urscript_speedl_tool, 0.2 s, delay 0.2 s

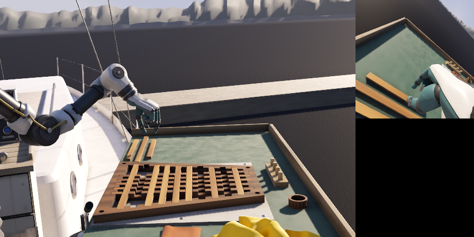R -115 373 1534, 1 100 0, 100 -1 -3, 10, tips 15 29 125, 15 64 126, 6 43 74, -10 40 66, -21 39 59. Base. Camera 448, -1 21 98, 100 5 0

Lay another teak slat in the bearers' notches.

speedl(in_tool([-0.017, 0.007, 0.107, 0.00, 0.00, 0.00]), a=5)
rq_move(229)
set_thumb([0.000, 0.000, 0.000])
set_index([0.000, 0.000, 0.000])
set_middle([0.000, 0.000, 0.000])
set_ring([0.000, 0.000, 0.000])
set_little([0.000, 0.000, 0.000])
set_base([0.000, 0.000, 0.00])
